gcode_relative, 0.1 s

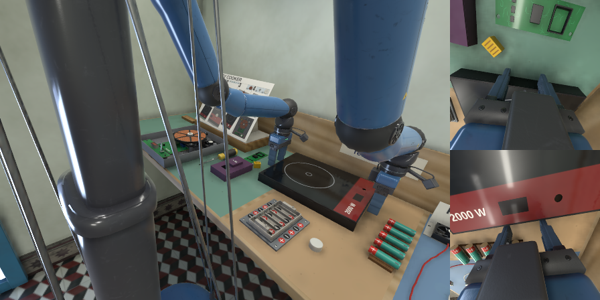R 563 -254 881, 0 0 -100, 100 9 0, 60. L 531 115 881, 0 1 -100, 100 9 0, 60. Base. Camera -175 -341 1295, 61 67 -43, 76 -64 7

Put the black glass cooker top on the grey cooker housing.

T1 G91 G1 X0.0 Y2.4 Z0.2 A-0.5 B0.0 C0.0 S60.1
T2 G91 G1 X0.1 Y-2.6 Z0.0 A0.6 B0.1 C0.0 S60.0
